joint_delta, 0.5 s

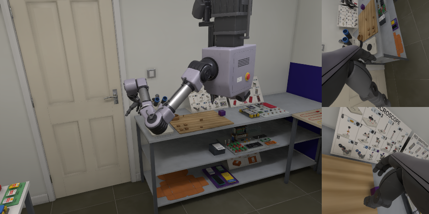R joints 9 32 83 2 -71 57, 487 -576 948, -1 0 -100, 56 -83 0, 66, tips 15 7 124, 24 87 125, 5 87 126, -11 40 66, -27 38 59. L joints 8 49 127 68 -90 -59, 451 359 1114, 34 25 -91, -12 97 22, 96, tips 15 12 123, 26 -106 124, 5 -106 125, -16 -106 122, -40 -102 103. Torso joints 663. Base. Camera -694 1195 1639, 69 -65 -33, -70 -72 -5

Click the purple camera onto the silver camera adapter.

R423628362873808068501t500500500i500500500m500500500r500500499l500500499 L501499500498498499499t500500500i500499500m500500500r500500500l500500500 B500500500
